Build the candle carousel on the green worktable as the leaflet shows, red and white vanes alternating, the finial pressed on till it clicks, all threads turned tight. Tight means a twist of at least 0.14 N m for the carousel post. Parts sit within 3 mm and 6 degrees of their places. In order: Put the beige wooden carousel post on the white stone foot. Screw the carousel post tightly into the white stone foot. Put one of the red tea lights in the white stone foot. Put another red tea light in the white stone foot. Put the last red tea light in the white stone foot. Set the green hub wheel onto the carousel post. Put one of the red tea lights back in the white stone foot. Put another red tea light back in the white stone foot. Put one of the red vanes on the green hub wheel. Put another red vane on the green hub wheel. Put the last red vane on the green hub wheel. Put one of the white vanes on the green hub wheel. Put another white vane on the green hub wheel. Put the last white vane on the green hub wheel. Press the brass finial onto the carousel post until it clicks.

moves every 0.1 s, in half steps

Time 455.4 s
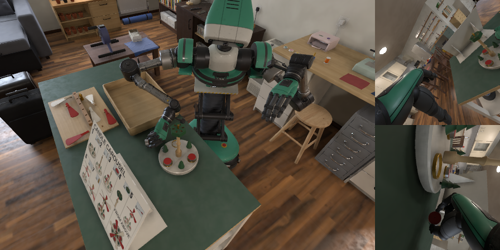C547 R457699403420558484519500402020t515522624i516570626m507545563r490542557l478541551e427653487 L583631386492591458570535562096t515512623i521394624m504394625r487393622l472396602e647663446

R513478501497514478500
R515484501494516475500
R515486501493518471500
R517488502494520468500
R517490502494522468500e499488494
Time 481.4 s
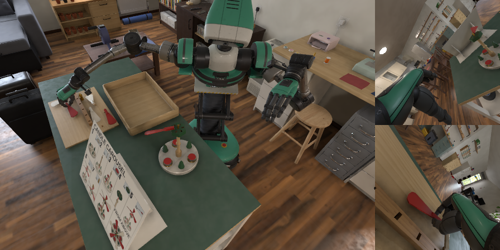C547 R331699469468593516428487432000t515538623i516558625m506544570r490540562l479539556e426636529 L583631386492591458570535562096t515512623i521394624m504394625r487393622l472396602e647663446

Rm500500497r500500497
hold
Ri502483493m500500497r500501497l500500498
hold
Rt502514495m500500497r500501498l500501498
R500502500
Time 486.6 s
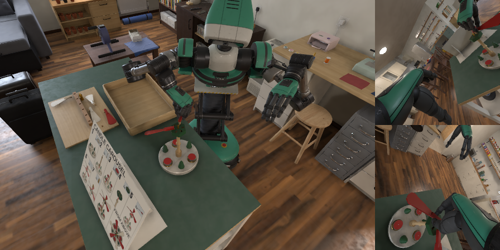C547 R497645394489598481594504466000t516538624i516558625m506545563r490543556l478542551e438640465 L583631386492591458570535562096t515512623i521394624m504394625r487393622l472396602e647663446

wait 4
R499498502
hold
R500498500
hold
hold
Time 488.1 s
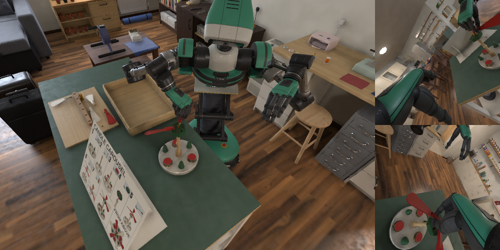C547 R497646394492598484595503468000t516538624i516558625m506545563r490543556l478542551e438641465 L583631386492591458570535562096t515512623i521394624m504394625r487393622l472396602e647663446

R500510500
R500510500
R500510502
R500512502
R500510500
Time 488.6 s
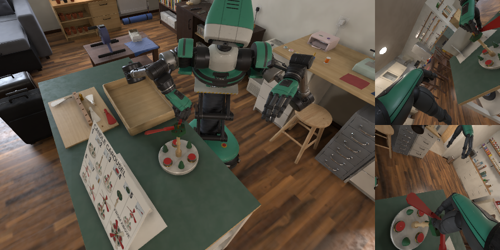C547 R497649395492599485595503468000t516538624i516558625m506545563r490543556l478542551e437642466 L583631386492591458570535562096t515512623i521394624m504394625r487393622l472396602e647663446

R500508500
R500506500
hold
hold
Rt501510497i502487495
Rt501503499i501495499
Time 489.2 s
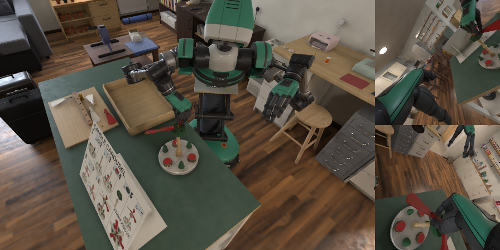C547 R497651394492598485595503468000t516538624i516558625m506545563r490543556l478542551e437643466 L583631386492591458570535562096t515512623i521394624m504394625r487393622l472396602e647663446

Rt500499500i500501500
Rt500499500i500501500
Rt500499500i500502500
Rt500498500i499502500
Rt500495500i499505500m500500502r500499501l500499501
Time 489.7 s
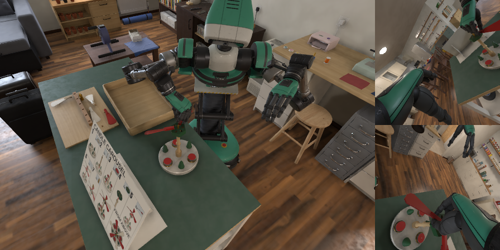C547 R497651394492598485595503468003t516535624i515561626m506545563r490543556l478542551e437643466 L583631386492591458570535562096t515512623i521394624m504394625r487393622l472396602e647663446

Rt499494500r500499502l500500503
Rm500499507r500498506l500499503
Rm500499504r500499504l501498506
Rm500498505r500498504
Rm500499504r500498503l500500503
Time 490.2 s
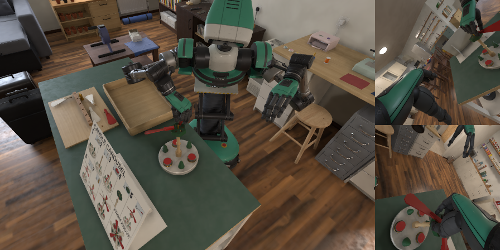C547 R497651394492598485595503468009t515530624i515565626m507542570r490540562l478539558e437643466 L583631386492591458570535562096t515512623i521394624m504394625r487393622l472396602e647663446

Rr500499503l500500502
Rm500500502
Rm500501502
Rt500499501r500501501
R500496502r500501501
R500494502t500499500r500501501
R500490500
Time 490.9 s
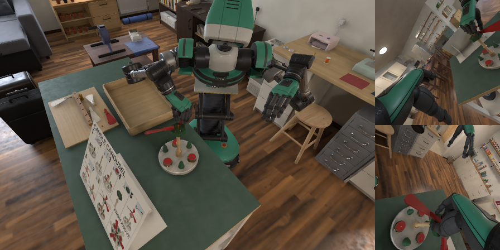C547 R497650395492599485595503468011t515528625i515565626m507543573r490540566l478539559e437643466 L583631386492591458570535562096t515512623i521394624m504394625r487393622l472396602e647663446

R498484500
R493478506500504498500
R486476510497508497500
R470482520493516496500
R453492528488524495500m500500501e460496565
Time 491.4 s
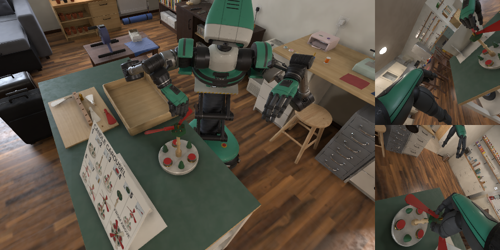C547 R492645397493598482591499459011t515528624i515565626m507543574r490540566l478539559e435642470 L583631385492591458570535562096t515512623i521394624m504394625r487393622l472396602e647663446

R435504538486534493500
R422514544484540492500
R411526540481544490500
R406536535481544490500
R399538526482544492500
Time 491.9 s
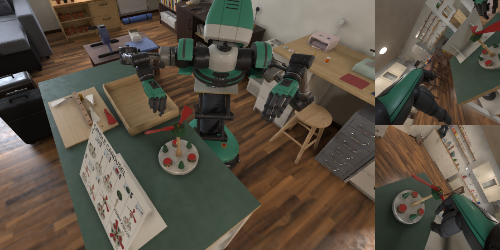C547 R469651407491594469568483429011t515528624i515565626m507543574r490540566l478539559e423641504 L583631386492591458570535562096t515512623i521394624m504394625r487393622l472396602e647663446

R394538520484544494500
R391538518488544495500e514478601
R389538519492544494500e518484582
R389538525494546493500e521484569
R391538533494546493500e524482564
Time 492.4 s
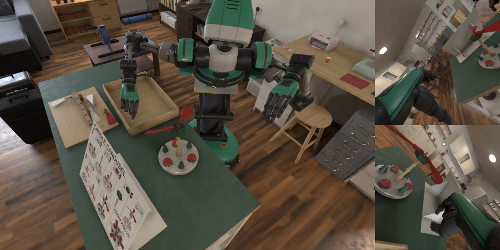C547 R439662413482592466532473409011t515528624i515565626m507543574r490540566l478539559e427635531 L583631386492591458570535562096t515512623i521394624m504394625r487393622l472396602e647663445

R393538541495546495500e525482560
R396540546497548495500e525484554
R401540551496550493500e526486547
R409540557498550492500e525490543
R419538563500548490500 L500498500
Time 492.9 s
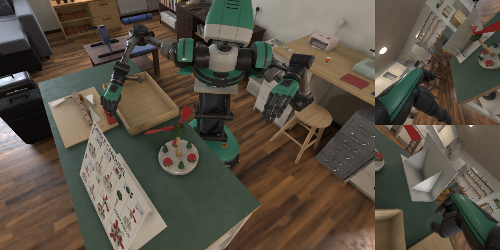C547 R411673427475593473486469406011t515528624i515565626m507543574r490540566l478539559e434631546 L583631386492591458570535562096t515512623i521394624m504394625r487393622l472396602e647663446

R426538567501548485500
R435538569502548483500
R441538570504548481500
R445540569505548478500
R448540566505546478500e510508514
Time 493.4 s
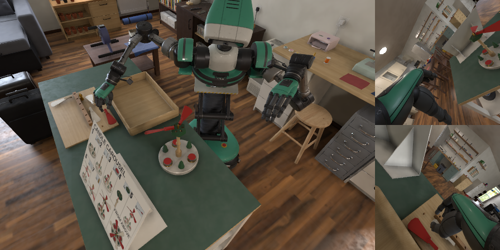C547 R395684446483597485442478422011t515528624i515565626m507543574r490540566l478539559e440630553 L583631386492591458570535562096t515512623i521394624m504394625r487393622l472396602e647663446

R456540558504542481500
R466538547500536484500
R478534536502526489500
R488528526502516493500
R495520514501510496500
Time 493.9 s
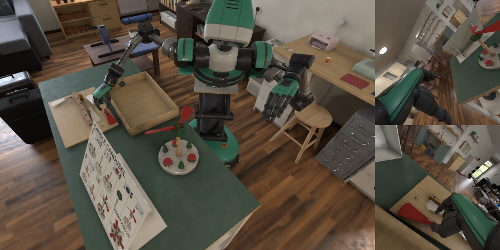C547 R388693457492599489422487439011t515528624i515565626m507543574r490540566l478539559e441631555 L583631386492591458570535562096t515512623i521394624m504394625r487393622l472396602e647663446

R499512504
R500506500
hold
hold
R500504500
R500512500
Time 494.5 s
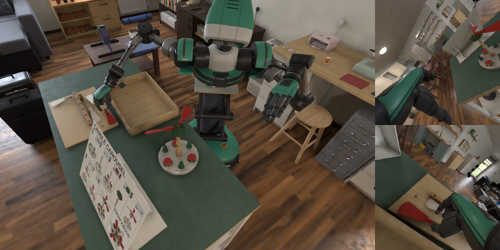C547 R388695457492599489421487440011t515528624i515565626m507543574r490540566l478539559e441632555 L583631386492591458570535562096t515512623i521394624m504394625r487393622l472396602e647663446

R500518500
R500520500500498500500
R498516499500496500500
R495508497500494500500
R493502496500490500500
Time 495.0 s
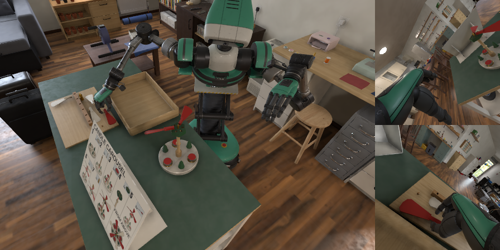C547 R388699457492599489423487438011t515528624i515565626m507543574r490540566l478539559e440632554 L583631386492591458570535562096t515512623i521394624m504394625r487393622l472396602e647663446

R493498496500488500500
R498490499500492500500
R505484503
R508482506
R508486506
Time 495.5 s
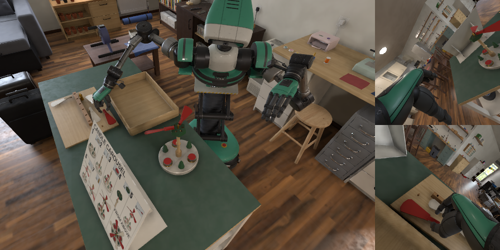C547 R388696457493599488426487434011t515528624i515565626m507543574r490540566l478539559e440630555 L583631386492591458570535562096t515512623i521394624m504394625r487393622l472396602e647663446

R505492503
hold
hold
R498502500500502500500
R500506500500504502500
